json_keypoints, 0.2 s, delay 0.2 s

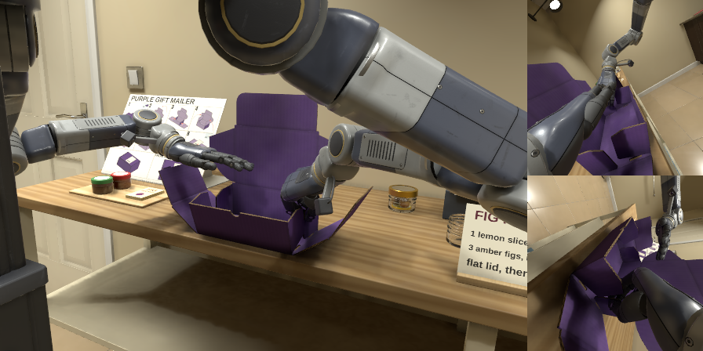R 482 -107 53, 60 2 -80, -2 100 1, 0, tips 16 43 122, 21 55 125, 4 55 124, -13 53 122, -28 54 109. L 427 93 86, -8 -47 -88, -6 88 -47, 29, tips 56 -104 75, 27 -143 96, 4 -153 102, -17 -145 97, -39 -120 89. Base. Camera -258 -387 329, 86 45 -23, 46 -89 2
{"right": {"points": [410.3, -109.8, 148.9, 482.2, -117.4, 52.7, 481.8, -97.4, 52.8], "thumb": [15.9, 43.2, 122.3], "index": [21.5, 55.4, 124.8], "middle": [4.4, 54.9, 123.9], "ring": [-12.6, 53.2, 121.7], "little": [-28.0, 54.1, 109.3]}, "left": {"points": [436.6, 150.3, 190.8, 425.9, 115.1, 73.9, 428.9, 71.6, 97.2], "thumb": [55.9, -103.8, 74.6], "index": [26.5, -143.2, 96.4], "middle": [4.0, -153.2, 102.1], "ring": [-17.4, -145.2, 97.3], "little": [-39.2, -120.2, 88.7]}, "base": [0.0, 0.0, 0.000]}

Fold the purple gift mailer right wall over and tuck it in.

{"right": {"points": [413.5, -111.5, 143.6, 484.2, -120.2, 46.6, 483.9, -100.2, 46.6], "thumb": [23.3, 71.0, 107.3], "index": [19.5, 35.5, 114.7], "middle": [4.7, 50.7, 122.0], "ring": [-11.4, 48.8, 120.0], "little": [-27.9, 54.1, 109.3]}, "left": {"points": [438.0, 143.4, 133.2, 426.1, 109.0, 16.2, 428.8, 65.3, 39.2], "thumb": [56.8, -103.8, 74.6], "index": [26.4, -142.9, 97.0], "middle": [4.3, -153.0, 102.6], "ring": [-17.2, -144.3, 97.8], "little": [-39.8, -122.3, 85.8]}}
